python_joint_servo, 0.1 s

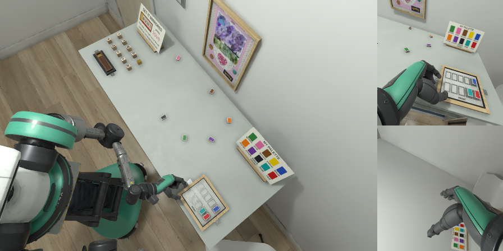R joints 60 -10 -6 127 -1 -89 101, 515 -99 559, 67 73 17, 75 -65 -13, 96, tips 15 -12 123, 21 106 124, 4 106 125, -13 107 122, -28 104 102. L joints 27 17 -46 114 -25 -95 129, 528 81 66, 69 -28 -66, -33 -94 5, 25, tips 15 -19 124, 15 -75 125, 6 -43 74, -10 -40 66, -21 -39 60. Torso joints 269. Base. Camera 538 46 1004, -2 35 -94, 99 12 3
right.servo_j([1.049, -0.174, -0.105, 2.214, -0.014, -1.546, 1.767])
right.gripper.move(0.096)
right.move_thumb(0.015, -0.012, 0.123)
right.move_index(0.021, 0.106, 0.124)
right.move_middle(0.004, 0.106, 0.125)
right.move_ring(-0.013, 0.107, 0.122)
right.move_little(-0.028, 0.104, 0.102)
left.servo_j([0.470, 0.304, -0.811, 1.989, -0.437, -1.664, 2.256])
left.gripper.move(0.025)
left.move_thumb(0.015, -0.019, 0.124)
left.move_index(0.015, -0.075, 0.125)
left.move_middle(0.006, -0.043, 0.074)
left.move_ring(-0.010, -0.040, 0.066)
left.move_little(-0.021, -0.039, 0.060)
torso.move(0.269)
base.move(0.000, 0.000, 0.000)

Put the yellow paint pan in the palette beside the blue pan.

right.servo_j([1.050, -0.174, -0.105, 2.214, -0.015, -1.546, 1.767])
left.servo_j([0.460, 0.287, -0.822, 1.991, -0.486, -1.833, 2.258])
left.move_index(0.014, -0.076, 0.125)
